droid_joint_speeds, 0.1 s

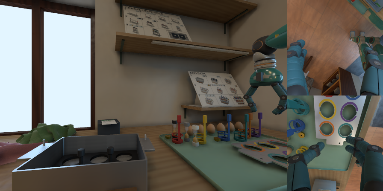R joints 94 144 -96 90 -68 83 -13, 151 -698 179, 0 1 -100, -93 38 1, 47, tips 0 -33 146, 12 31 147, -12 31 147. L joints 125 136 -86 127 -68 105 -71, 245 471 242, 0 0 -100, 0 -100 0, 126, tips 0 75 145, 12 -74 147, -12 -74 147. Torso joints 438. Base. Head -46 0. Camera 166 -65 229, 70 -72 0, -72 -70 0

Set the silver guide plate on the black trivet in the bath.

[0.25, -0.22, -0.87, -0.64, 0.06, -0.44, -0.23, 0.62, 0.000, 0.000, 0.000, 0.000, 0.000, 0.000, 0.000, 0.000, 0.000, -0.01, 0.00, -0.01, 0.01, -0.01, -0.01, 0.00, 0.00, 0.000, 0.000, 0.000, 0.000, 0.000, 0.000, 0.000, 0.000, 0.000, 0.003, 0.000, 0.000, 0.00, 0.00, 0.00]
